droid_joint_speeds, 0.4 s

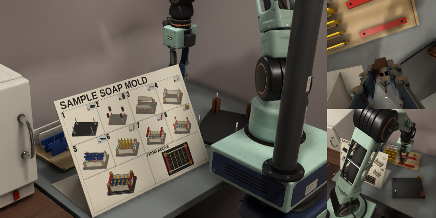R joints 36 28 24 106 -15 49 -4, 481 -135 167, 0 0 -100, 0 -100 0, 23. Torso joints 426. Base. Camera -543 996 796, 62 -65 -43, -71 -70 3

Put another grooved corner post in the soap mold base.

[0.40, -0.50, 0.22, 0.80, 0.11, -0.33, -0.92, 0.91, 0.000, 0.000, 0.000, 0.000]
